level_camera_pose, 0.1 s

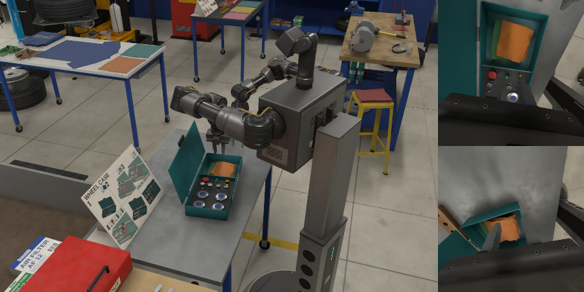R 81 1193 1856, -5 99 -14, 95 0 -31, 42. L -17 1136 1704, 3 100 9, 96 0 -27, 29. Base. Camera 2168, -1 54 84, 100 2 0
R520798714495599486595500469042 L496784676503600509596500473029 B500500500

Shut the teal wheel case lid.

R524795720497599489595500469047 L489775675502600507597500474032
